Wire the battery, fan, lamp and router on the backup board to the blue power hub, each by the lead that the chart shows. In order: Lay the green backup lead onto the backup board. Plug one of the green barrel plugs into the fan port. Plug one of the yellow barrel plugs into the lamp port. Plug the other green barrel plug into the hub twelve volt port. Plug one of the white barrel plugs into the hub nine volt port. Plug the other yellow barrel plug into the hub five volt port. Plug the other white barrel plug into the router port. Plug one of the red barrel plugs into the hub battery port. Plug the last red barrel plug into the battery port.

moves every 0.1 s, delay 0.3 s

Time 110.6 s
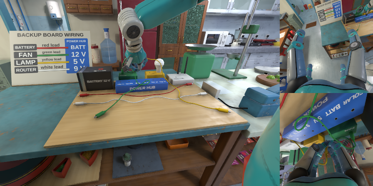C528 R494538384509581558463448577004t500496624i508500625m500514623r485500622e557465349 L386458213484550585582458540126t500573623i573500623m500427623r427500623e396489123 E456528

R476500472490512510500
R478502471490512510500
R477503471490512510500
R477504471490512510500
R477504472490512510500e489507499
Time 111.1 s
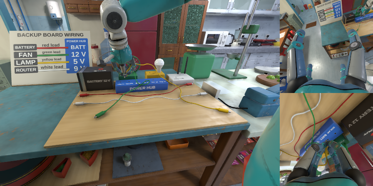C528 R481538368504592540491460591004t500496624i508500625m500514623r485500622e549467349 L386457213484550585582458540126t500573623i573500623m500427623r427500623e396488123 E456528

R477504472490511510500e487507498
R477505471490511510500e488510498
R477507471490512510500e490510498
R478510471490512509500e488515497
R476507472491512510500
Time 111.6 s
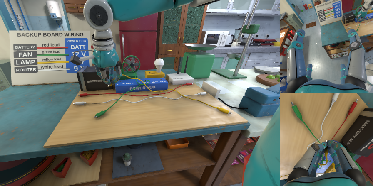C528 R468541352493597522518479596004t500496624i508500625m500514623r485500622e542472349 L386458213484550585582458540126t500573623i573500623m500427623r427500623e396489123 E456528

R477509471491512510500
R478510470490512510500
R477510471490512510500
R478511472490511510500
R480511474491510509500e492517495
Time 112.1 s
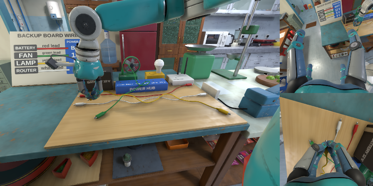C528 R454547336479598507542502591004t500496624i508500625m500514623r485500622e536480347 L386458213484550585582458540126t500573623i573500623m500427623r427500623e396489123 E456528

R484509478493509508500e494513496
R488506485495506506500
R493503490497503504500
R497501495499502502500
hold
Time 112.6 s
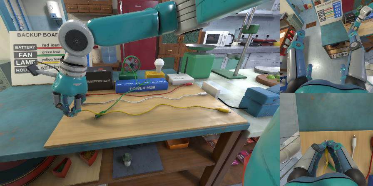C528 R443552322464593497556524579004t500496624i508500625m500514623r485500622e532488344 L386457213484550585582458540126t500573623i573500623m500427623r427500623e396489123 E456528

hold
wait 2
R501500500
R501501500
R501504500
R501506500
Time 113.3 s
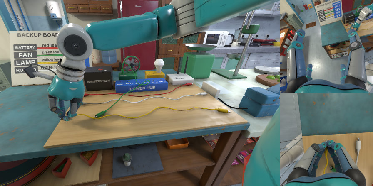C528 R442553320462592496557527577004t500496624i508500625m500514623r485500622e531491344 L386457213484550585582458540126t500573623i573500623m500427623r427500623e396489123 E456528

R501508500
R501507500
R501505499
R500502499
R500502499
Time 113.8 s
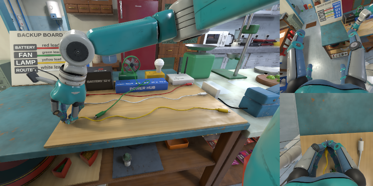C528 R442557320462592496557527577004t500496624i508500625m500514623r485500622e531492343 L386457213484550585582458540126t500573623i573500623m500427623r427500623e396489123 E456528

hold
hold
Rt500503498i495500497m500489494r510500495
Rt500501499i498500499m500496498r503500498
Rt500499500i501500500m500501500r499500500
Rt500497500i503500500m500502500r498500500
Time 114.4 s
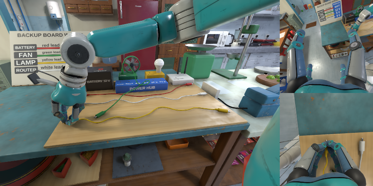C528 R442558321461592496557527577004t500496624i508500625m500514623r486500622e531493343 L386457213484550585582458540126t500573623i573500623m500427623r427500623e395489123 E456528

Rt500496500i504500500m500504500r496500500
Rt500494500i504500499m500505500r495500500
Rt500482500i513500499m500514500r487500501
Rt500478498i513500498m500516500r484500501
Rm500511500r488500501
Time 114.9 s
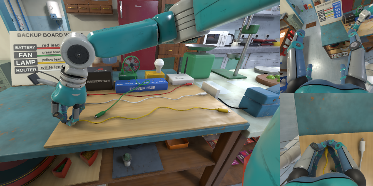C528 R442558320462592496557527577008t500494624i511500625m500516623r484500622e531493343 L386457213484550585582458540126t500573623i573500623m500427623r427500623e395489123 E456528

Rt500495500i505500499m500504501r494500501
Rt500502501m500501501r496500501
Rt500504501m500501501r496500501
Rr496500501
Rr495500501
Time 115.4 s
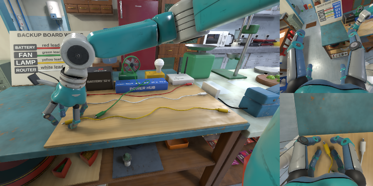C528 R442558320462592496557527577043t500472622i523500623m500529622r471500622e531493343 L386457213484550585582458540126t500573623i573500623m500427623r427500623e396489123 E456528

hold
R501498500
R502496500r495500502
R503491500r495500501
R503487500m500497500r498500501
R503485500m500495500r504500500
R503485500m500495500r507500499
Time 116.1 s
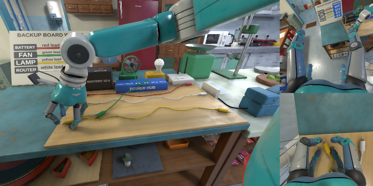C528 R443557320462592496557527577040t500476623i524500623m500529623r468500623e531493343 L386457213484550585582458540126t500573623i573500623m500427623r427500623e396489123 E456528

R503489500m500496500r509500499
R502493500r508500499
Rr505500500
hold
hold
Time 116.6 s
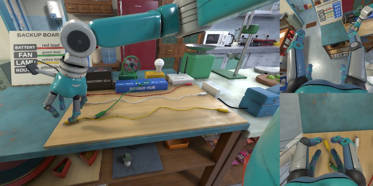C528 R444551321462592496557527577035t500476623i524500623m500525623r471500623e533490344 L386457213484550585582458540126t500573623i573500623m500427623r427500623e396489123 E456528

R501499499500498499500
R501499500500496499500
R501499500500494500500
R501499501500491500500
R501500501500488500500
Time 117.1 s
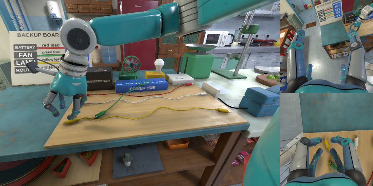C528 R444551321462593496557527578034t500476623i524500623m500524623r476500623e533489345 L386457213484550585582458540126t500573623i573500623m500427623r427500623e396489123 E456528

R501500501500486500500
R502500501500487500500e500496501
R501500501500489500500
R501500500500492500500
R501500499499495500500
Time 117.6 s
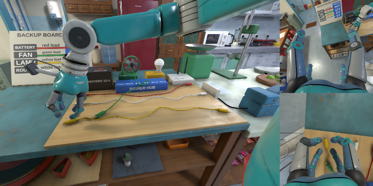C528 R445551321464593489541527587034t500476623i524500623m500524623r476500623e533489345 L386457213484550585582458540126t500573623i573500623m500427623r427500623e396489123 E456528

hold
hold
hold
R500501499501499500500
R499505499501497500500
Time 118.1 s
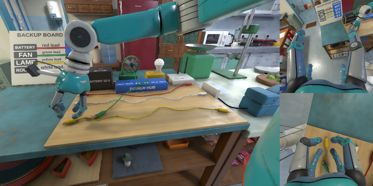C528 R445552321466593483529527592034t500476623i524500623m500524623r476500623e533488345 L386457213484550585582458540126t500573623i573500623m500427623r427500623e396489123 E456528

R499510499500496501500
R499513499500496501500
R499512499501497500500
R500510499
R500506500
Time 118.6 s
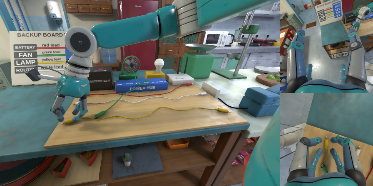C528 R445555321466592482525527593034t500476623i524500623m500524623r476500623e533490344 L386457213484550585582458540126t500573623i573500623m500427623r427500623e396488123 E456528

R501503500
R501503500
Rr498500501
Rm500502501
Rr497500501
Rt500504500i496500500m500497501r502500501
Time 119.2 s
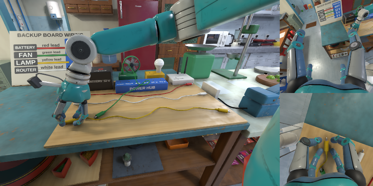C528 R444558321466593483523526594033t500476623i524500623m500523623r478500622e532492344 L386457213484550585582458540126t500573623i573500623m500427623r427500623e395489124 E456528

R500502500t500512500i488500500m500489501r510500501
R500501500t500512500i488500500r510500501
Rt500510500m500492500r509500500
Rt500504496i491500494m500491494r509500494
Rt500512490i480500484m500477483r522500484
Rt500518485i472500476m500468474r531500474
Rt500520485i470500474m500467472r534500471
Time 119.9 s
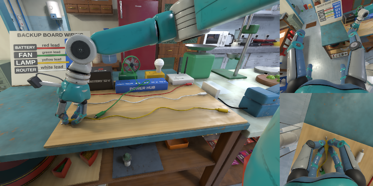C528 R444558321467593483523526594014t500488623i513500623m500516624r484500624e532492343 L386457213484550585582458540126t500573623i573500623m500427623r427500623e395489123 E456528

Ri477500481m500467472r535500470
R501500499t500514490r533500472
Rt500514489m500467471r533500471
hold
Ri478500481
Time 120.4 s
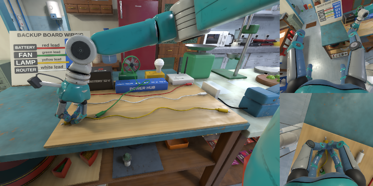C528 R444559321466592482523526594005t500494617i504500616m500512621r486500621e532493343 L386457213484550585582458540126t500573623i573500623m500427623r427500623e395489123 E456528

Rt500506500i496500501
Rt500502504
Rt500502504i496500501
Rt500501503i494500500
Rt500504502i492500499
Rt500507500i492500499
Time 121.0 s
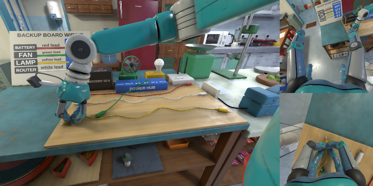C528 R444558321466592482523526594006t500493620i506500618m500513621r486500621e532492344 L386457213484550585582458540126t500573623i573500623m500427623r427500623e395489124 E456528

R502504501500500499500t500509499i492500499
R502505501
Rt500502498i498500500
Rt500501495i497500499
Rt500497497i496500498
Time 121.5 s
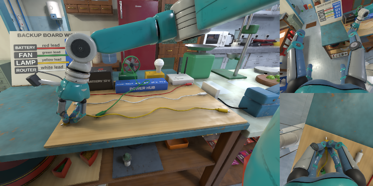C528 R444557321465592482523527594006t500493625i507500623m500513622r486500621e532492344 L386457213484550585582458540126t500573623i573500623m500427623r427500623e395489124 E456528

Rt500500494i493500497
Rt500504494i491500495
Rt500508495i488500493
Rt500511498i485500491m500468472
Ri496500498
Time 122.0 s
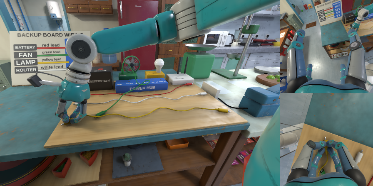C528 R444558321466592482523527594007t500491621i509500624m500512621r486500621e532492344 L386457213484550585582458540126t500573623i573500623m500427623r427500623e396489123 E456528

R502502499i494500497
R502502500
R502498501i496500498
R503493502501499499500i497500498
R506484507503498498500i497500499
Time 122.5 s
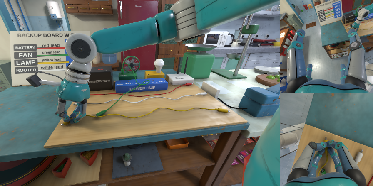C528 R444557321466592482523527594004t500495621i508500623m500513622r486500621e532492344 L386457213484550585582458540126t500573623i573500623m500427623r427500623e395489124 E456528

R510476511505497497500r533500472
R515472517508494495500
R521470524511492493500
R524470529512491492500e511468507
R526472530513491491500
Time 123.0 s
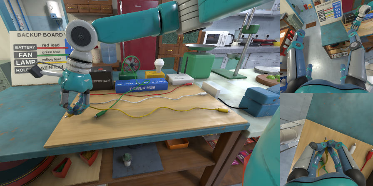C528 R447551324470594486520521596004t500495622i509500624m500513622r486500621e534488345 L386457213484550585582458540126t500573623i573500623m500427623r427500623e396488123 E456528

R526474530513491491500
R527477530513490491500
R527479530513490491500
R527482530513490492500
R527484530514490492500
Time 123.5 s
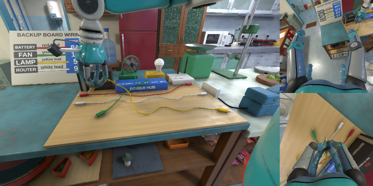C528 R461536341485599505504495600004t500495622i509500624m500513622r486500621e540473348 L386457213484550585582458540126t500573623i573500623m500427623r427500623e395488123 E456528

R526486530514491491500
R526489530513491491500
R527491530513490491500e517489500
R528493530514490491500e516488499
R527495529514490492500
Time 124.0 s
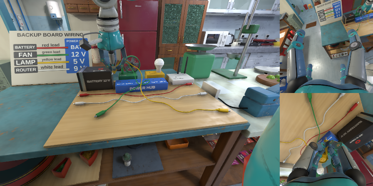C528 R476528358498596529483471594004t500495622i509500624m500513622r486500621e548464349 L386457213484550585582458540126t500573623i573500623m500427623r427500623e395488123 E456528

R527499529513490492500
R527500530513491492500
R527503530514491491500
R527506530514490491500
R527508530513490492500
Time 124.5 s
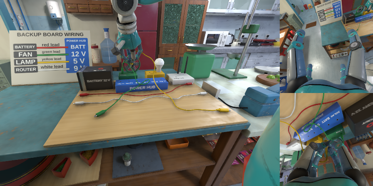C528 R491525376504585552460454579004t500495622i509500624m500513622r486500621e558459349 L386457213484550585582458540126t500573623i573500623m500427623r427500623e395488123 E456528

R528509530513490492500e517503498
R526510527512491492500e515502498
R521509523511493493500
R515508516508495495500
R510505510505496498500
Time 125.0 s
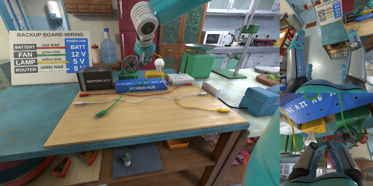C528 R505530393505569573439444557004t500495622i509500624m500513622r486500621e567462348 L386457213484550585582458540126t500573623i573500623m500427623r427500623e395489123 E456528

R505501505502498499500
hold
hold
hold
R501502501502500500500
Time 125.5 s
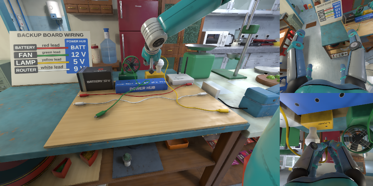C528 R511533400503560580432443546004t500495622i509500624m500513622r486500621e571464347 L386457213484550585582458540126t500573623i573500623m500427623r427500623e395489123 E456528

R501505504505500500500
R500511508508501500500
R500515511510501500500
R501515510509500500500
R501513507507500500500
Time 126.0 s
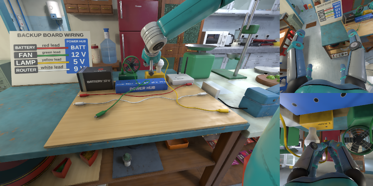C528 R511535402504556582432441543004t500495622i509500624m500513622r486500621e571465348 L386457213484550585582458540126t500573623i573500623m500427623r427500623e395489123 E456528

R500511503505500500500
R500508501
R500506500
R501505500
R501504499
